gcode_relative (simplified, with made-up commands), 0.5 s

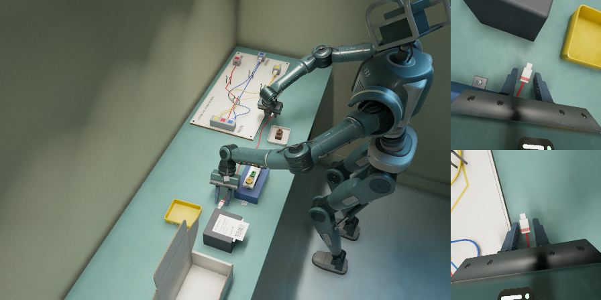R 499 -26 817, 3 -45 -89, -100 -6 0, 29. L 468 551 818, -8 45 -89, 98 19 1, 33. Base. Camera 20 1389 2106, 32 -61 -72, -89 -46 0

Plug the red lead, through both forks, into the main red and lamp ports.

T1 G91 G1 X-0.1 Y-0.1 Z-1.2 A0.0 B0.0 C0.0 S1.8
T2 G91 G1 X0.0 Y-0.2 Z-1.0 A0.0 B0.0 C0.0 S1.0
